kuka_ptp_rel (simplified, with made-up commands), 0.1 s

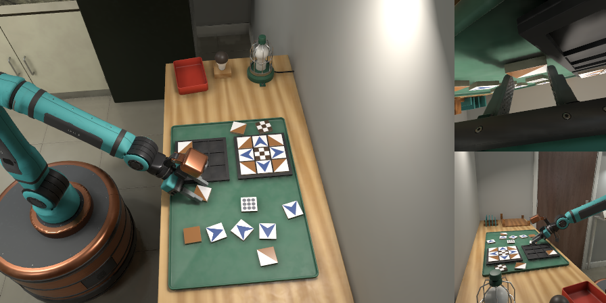R joints 14 -5 122 -3 11 3, 717 -171 889, 76 -21 -62, 26 96 0, 49. Camera 843 -811 1935, -3 61 -80, 100 1 -3

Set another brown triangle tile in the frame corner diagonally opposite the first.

PTP_REL {A1 -0.76, A2 0.02, A3 -0.39, A4 -7.60, A5 0.80, A6 8.80}
GRIP(43.2)
